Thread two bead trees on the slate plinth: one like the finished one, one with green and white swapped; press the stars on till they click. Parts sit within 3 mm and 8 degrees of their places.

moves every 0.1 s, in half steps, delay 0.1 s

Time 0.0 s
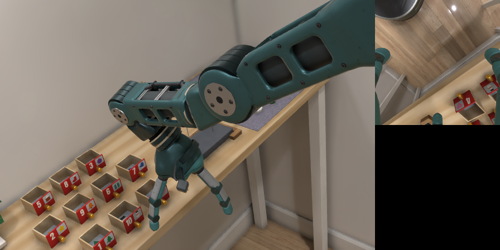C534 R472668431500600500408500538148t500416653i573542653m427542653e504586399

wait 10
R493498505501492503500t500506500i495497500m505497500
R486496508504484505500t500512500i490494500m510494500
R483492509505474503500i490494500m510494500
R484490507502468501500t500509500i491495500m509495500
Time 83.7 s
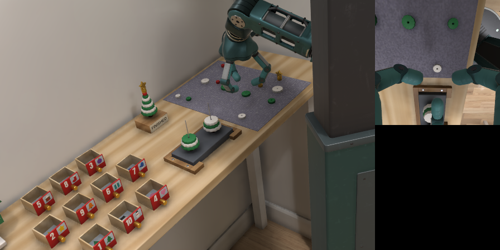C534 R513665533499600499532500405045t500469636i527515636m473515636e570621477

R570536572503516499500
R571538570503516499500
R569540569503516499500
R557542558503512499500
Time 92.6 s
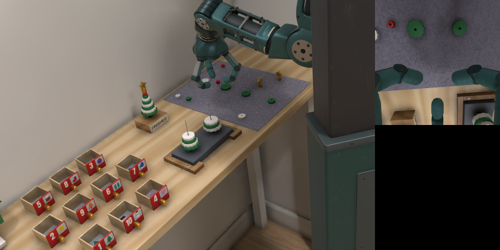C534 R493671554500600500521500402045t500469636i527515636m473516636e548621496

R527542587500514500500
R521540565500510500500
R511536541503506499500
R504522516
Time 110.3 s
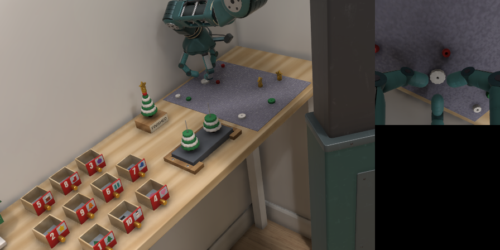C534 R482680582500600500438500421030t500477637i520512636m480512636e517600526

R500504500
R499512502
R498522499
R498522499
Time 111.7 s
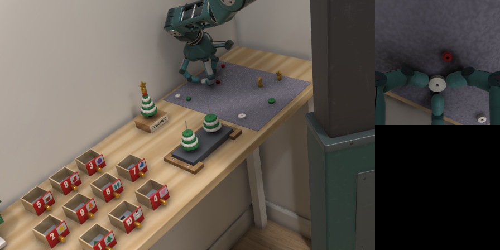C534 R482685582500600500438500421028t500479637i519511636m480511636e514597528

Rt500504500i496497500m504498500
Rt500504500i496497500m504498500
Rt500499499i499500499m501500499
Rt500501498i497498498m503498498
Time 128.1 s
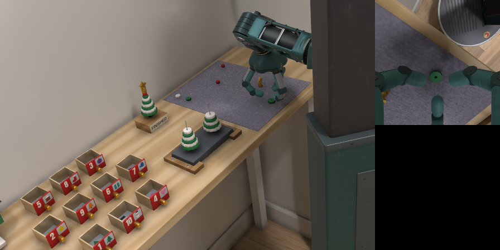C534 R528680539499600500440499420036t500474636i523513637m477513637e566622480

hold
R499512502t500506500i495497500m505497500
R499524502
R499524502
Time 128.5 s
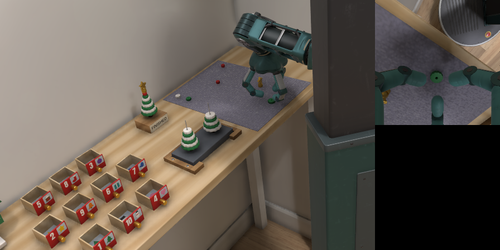C534 R528681539500600500439500420034t500475636i522513637m478513637e566622480

R499516502t500503500i495497500m505497500
R500508500t500502500i495497500m505497500
Rt500503500
Rt500503500i495497500m505497500
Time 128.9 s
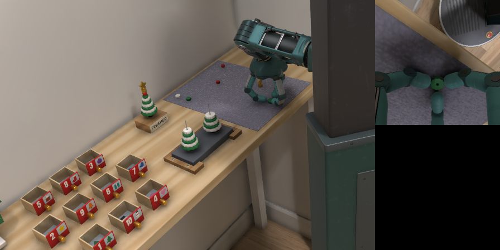C534 R528685540500600500439500420021t500480636i516509637m484509637e565622480

Rt500504500i495497500m505497500
Rt500504500i495497500m505497500
Rt500501499i498499498m502499498
Rt500502497i496497495m505497495
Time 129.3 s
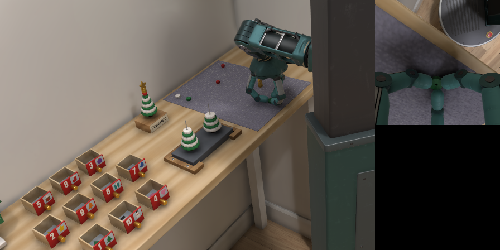C534 R528684540499600500440500420014t500483638i513507638m487507638e565622480

R498500499
R497484498i496498497m504497496
R493468496500498500500
R488456489500486500500
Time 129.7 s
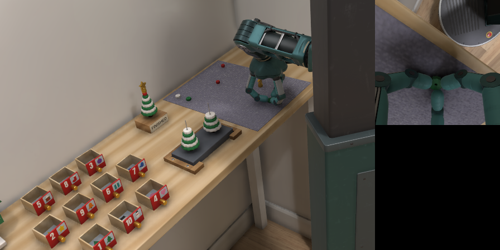C534 R527682539500600500440500420015t500482636i513507636m487507637e565622480

R480454482500474500500
R470456476498466499500
R464462470498464499500
R459466467500462500500
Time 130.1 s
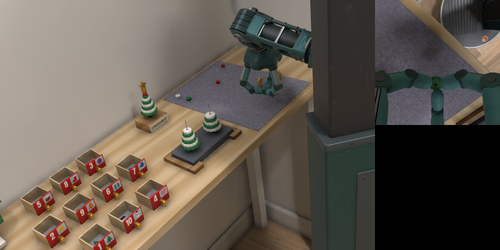C534 R523674536500600500452500412015t500482636i513507637m487507637e567622480

R460470466500462500500
R459470467500460500500
R459470467500462500500
R459468467499462502500
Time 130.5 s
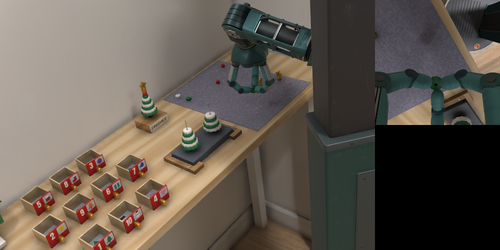C534 R514667529500600501482501402015t500482636i513507637m487507637e568622482

R459470467497462501500
R459470467499460502500
R457470466500462500500
R458470465500462500500
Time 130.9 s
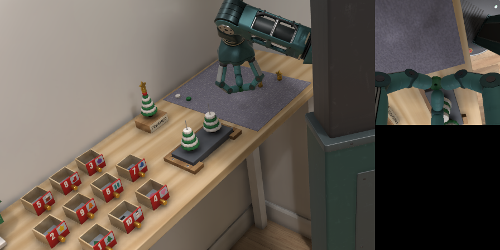C534 R506661523500600500506500400015t500482636i513507637m487507637e567622483

R458472465498462499500
R456478464497462501500
R454486464499462502500
R455494463500462500500
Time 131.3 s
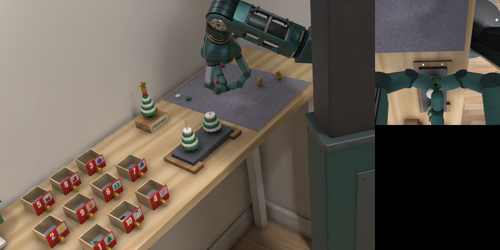C534 R496655514500600500536500407015t500482636i513507637m487507637e562622486

R458498465500466500500
R464500470499478502500
R470502476499490502500
R483502486
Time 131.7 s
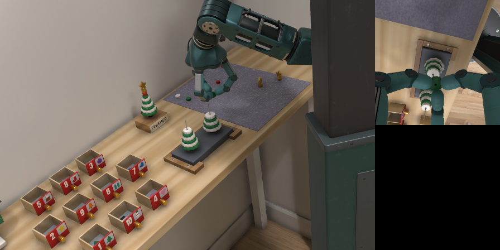C534 R488655508500600501554500416015t500482636i513507637m487507637e558622486

R493500496
hold
hold
R502508501
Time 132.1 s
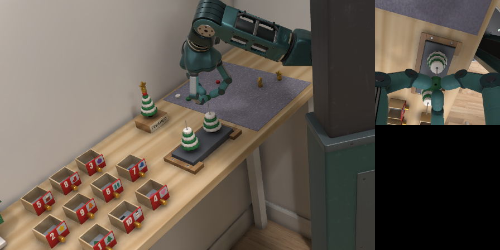C534 R486655507500600500554500416015t500482636i513507637m487507637e557622487

R503514499
R501516498
R500514500
R500520500
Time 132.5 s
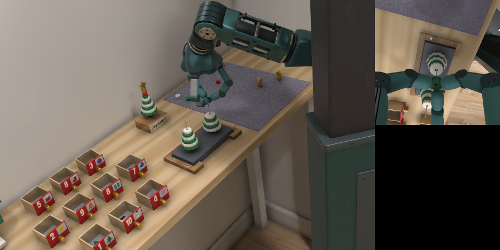C534 R486657507500600500554500416015t500482636i513507637m487507637e558622486

R502526501
R502532501
R499532502
R499526502
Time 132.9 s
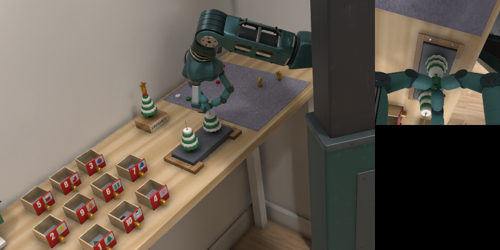C534 R486662507500600500554500416015t500482636i513507637m487508637e559622486

R500516500
hold
Ri497497497m504496497
Ri497497497m504496497
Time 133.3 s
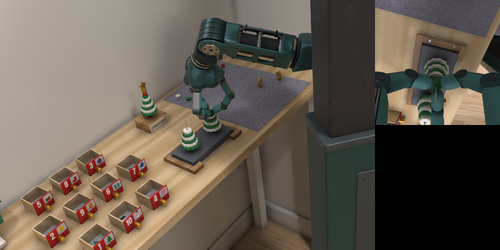C534 R486666507500600500554500416015t500482636i513507637m487507636e560622486

Ri497497497m504496497
Rt500502499i498498498m503497498
Rt500501500i499499500m501499500
Rt500499500i501500500m499500500
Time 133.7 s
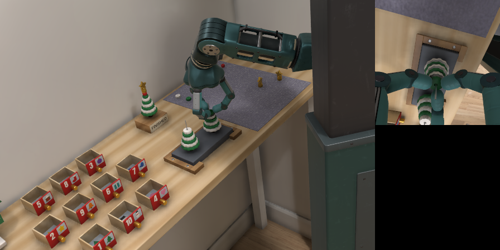C534 R486666507500600500554500416015t500482636i513507636m487507637e560622486

Rt500498500i501501500m499501500
Rt500497500i502501500m498501500
Rt500495500i506504500m494504500
Rt500495500i507504500m493504500
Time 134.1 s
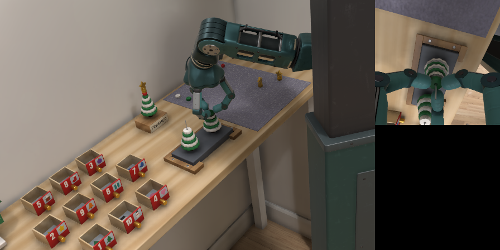C534 R486666507500600500554500416018t500480636i514508636m486508637e560622486

Rt500497500
hold
hold
R499496502
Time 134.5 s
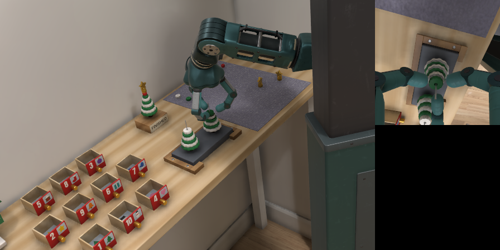C534 R486666507500600500554500416030t500476636i520512636m480512637e560622486

R499480502
R498460508500502500500
R488454537500508500500
R477462569500512500500
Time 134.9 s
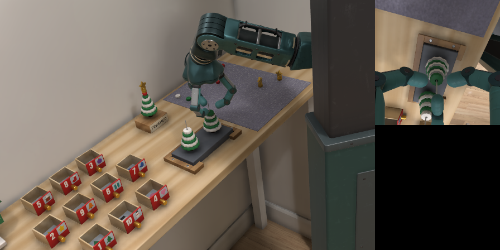C534 R486660508500600500554500416031t500476636i520512637m479512637e557622487

R468488592500514500500
R464516599500512500500
R465538602501512498500
R466546600500514500500
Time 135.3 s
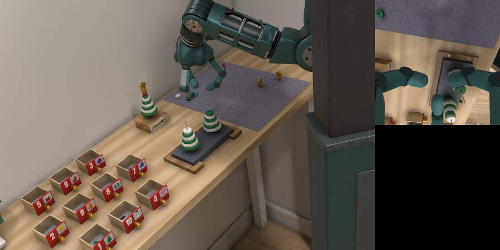C534 R480660527500600500546500411031t500476636i520512637m479512637e546621491

R466548600502514501500
R465548598502514501500
R465550598502514501500
R469552591502512501500
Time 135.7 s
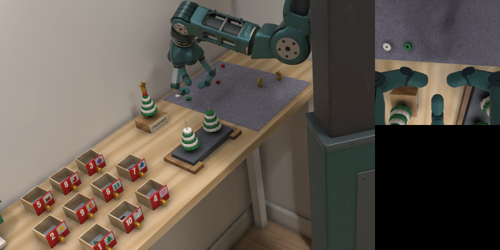C534 R474668545500600499538499407031t500476636i520512637m479512637e538619498

R478552563502508501500
R487546534502506501500
R496530511
hold
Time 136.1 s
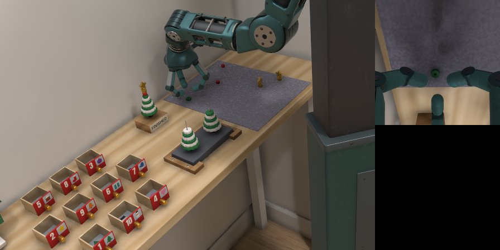C534 R469679559501600499531499405031t500476636i520512637m479512637e529614506

hold
hold
R498514499t500504500i498499500m503498500
R498526496500498500500t500506500i496497500m505497500
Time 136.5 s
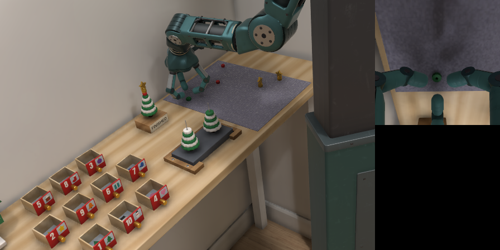C534 R469680559500600500531500405031t500476636i520512637m479512637e529615506

R498526496
R499516497t500504500i496497500m505497500
Rt500503501i496497500m505497500
Rt500503501i496497500m505497500
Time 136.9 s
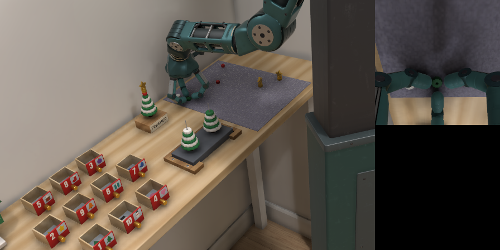C534 R469685558500600500532500405019t500482636i516509637m485509637e529614506

Rt500503500i496497500m505497500
R500502500t500504500i495497500m505497500
Rt500505500i495497500m505497500
Rt500501499i498499499m502499498
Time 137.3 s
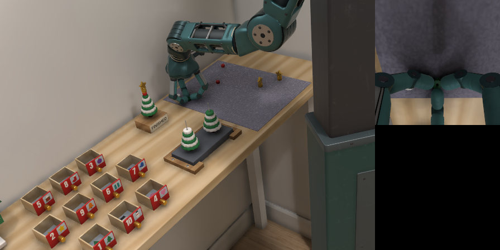C534 R469685558500600500532500405010t500486637i512507637m489506638e529614506

Rt500502497i496497496m505497496
R500502500m505497495
R500486500
R501466498m504498497
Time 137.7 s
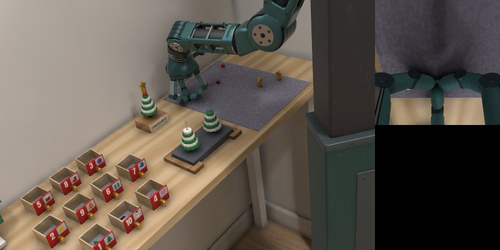C534 R469684558500600500532500405010t500486636i512507637m490506637e529614506

R501438489500496500500
R502418476500494500500
R503412454500492500500
R503416435500490500500
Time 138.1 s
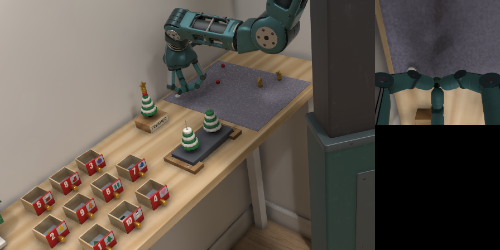C534 R469673556500600500534500406010t500485636i512507637m490506637e531616504

R504424420500488500500
R504434412498488499500
R507460403498490499500
R508484394498490499500
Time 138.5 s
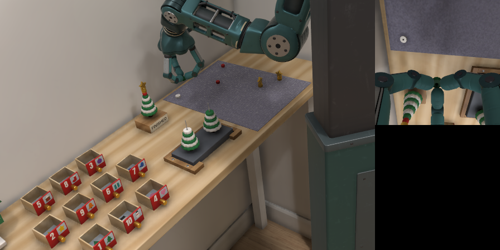C534 R470656539499600501541501409010t500485636i512507637m490506637e536619496

R508496389499490497500
R506496388498490499500
R505496390498490499500
R505496390498488499500
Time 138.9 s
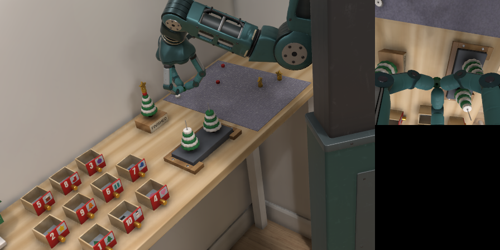C534 R471655516500600501548501412010t500485636i512507637m490506637e541620489

R506494393498488499500
R505496402498490499500
R506496425
R504498449
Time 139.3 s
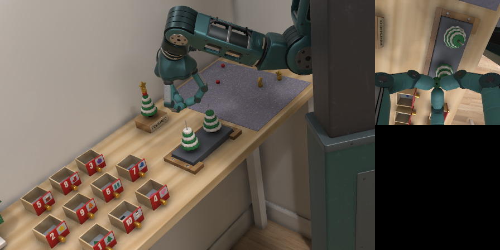C534 R472654495500600501554501416010t500485636i512507637m490506637e542621485

R500498475t500502499i498498498m502498498
Ri498498498
Ri498498498
Ri497498498
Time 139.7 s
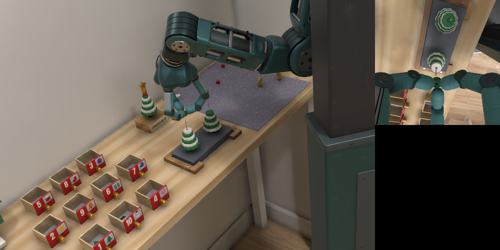C534 R472653490500600500554500416010t500485636i512507637m490506637e542621484

R500502500
R500514500
R497524501
R499524502
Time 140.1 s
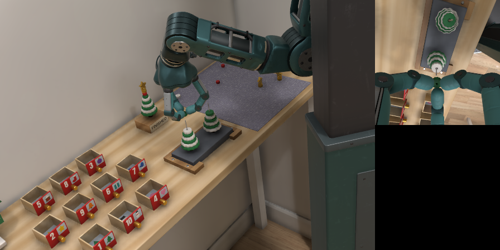C534 R472654490500600500554500416010t500485636i512507636m490506637e542621484

R499520502
R500524500
R500530500
R500528500
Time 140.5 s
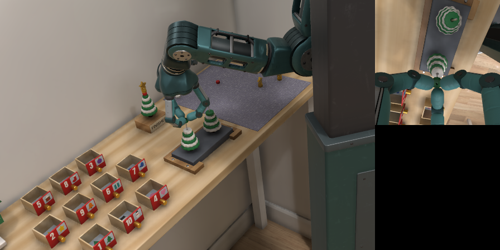C534 R472659490501600500554500416010t500485636i512507636m490506637e543621484

R500522500
hold
hold
hold
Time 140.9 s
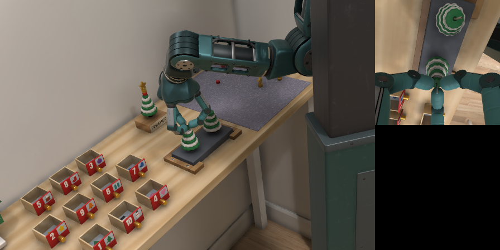C534 R472664490500600500554500416010t500485636i512507636m490506637e545621484

Rt500501500i499499499m501499499
Rt500499500i499500500m501500500
Ri501501500m499501500
Rt500498500i502501500m498501500
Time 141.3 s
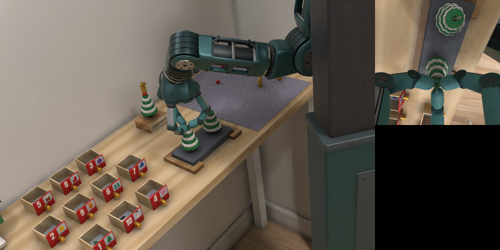C534 R472664490500600500554500416010t500485637i512507637m490506637e545621484

Rt500497500i503502500m497502500
Ri504502500m495503500
hold
hold
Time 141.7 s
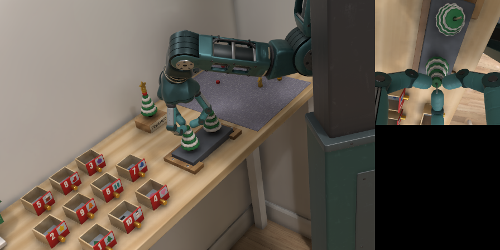C534 R472664490500600500554500416017t500482637i515509636m486508637e545621484

hold
hold
R501490503500502500500
R500468509500506500500
R493454533500514500500
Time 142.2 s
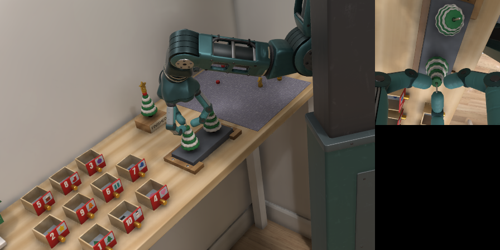C534 R472661491500600500553500415020t500482637i516509637m484509637e544621484

R486454568500524500500
R483466599500532500500
R481476614500536500500
R482482616500538500500
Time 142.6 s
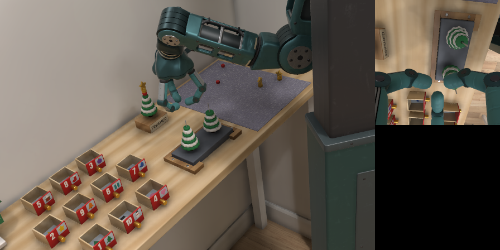C534 R469654506500600500537500407020t500482637i516509637m484509637e539620486

R482482616502538501500
R482484616503536499500
R480488615503536499500
R481502614502536501500
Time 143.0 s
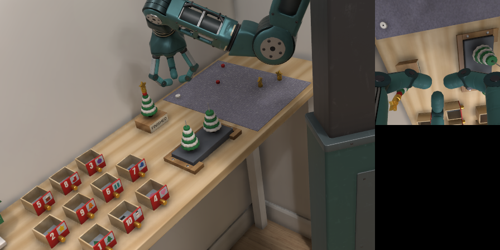C534 R465651533500600500508499400020t500482637i516509637m484509637e526615497

R482522612502536501500
R485546599502530501500
R486572584502516501500
R487590571502506501500
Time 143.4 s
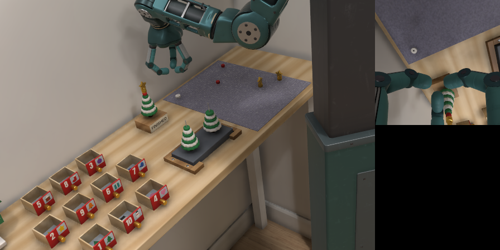C534 R463657552500600499489499401020t500482637i516509637m484509637e520611505

R488598565
R491588552
R494574531
R496550511
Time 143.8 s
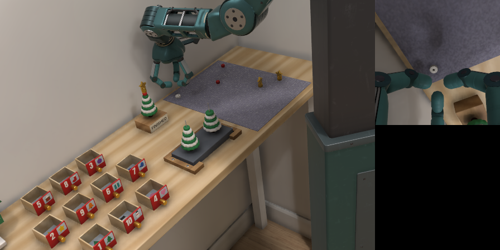C534 R461675564500600499487499401020t500482637i516509637m484509637e515605513

R499522502
hold
hold
hold
